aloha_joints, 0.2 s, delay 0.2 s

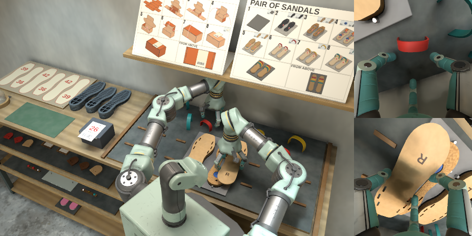R joints 95 -6 -79 79 -132 126 109, 454 121 63, 0 0 -100, -38 92 0, 79, tips 0 -58 146, 35 25 146, -33 24 146. L joints 100 33 -94 51 -129 115 97, 649 355 53, 6 8 -100, -46 88 5, 81, tips 0 49 147, 42 -24 147, -42 -24 146. Torso joints 184. Base. Camera -313 -360 1076, 53 54 -65, 70 -72 -2
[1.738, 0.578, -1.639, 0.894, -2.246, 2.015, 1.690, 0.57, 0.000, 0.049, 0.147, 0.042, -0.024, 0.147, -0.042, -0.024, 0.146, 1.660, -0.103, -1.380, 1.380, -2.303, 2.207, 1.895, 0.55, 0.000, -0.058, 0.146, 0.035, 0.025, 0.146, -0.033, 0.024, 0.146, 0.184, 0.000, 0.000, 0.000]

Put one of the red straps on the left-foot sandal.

[1.734, 0.595, -1.632, 0.850, -2.189, 2.062, 1.620, 0.57, 0.000, 0.048, 0.147, 0.042, -0.024, 0.147, -0.042, -0.024, 0.146, 1.656, -0.119, -1.381, 1.370, -2.307, 2.200, 1.903, 0.45, 0.000, -0.046, 0.146, 0.030, 0.017, 0.144, -0.030, 0.017, 0.144, 0.184, 0.000, 0.000, 0.000]
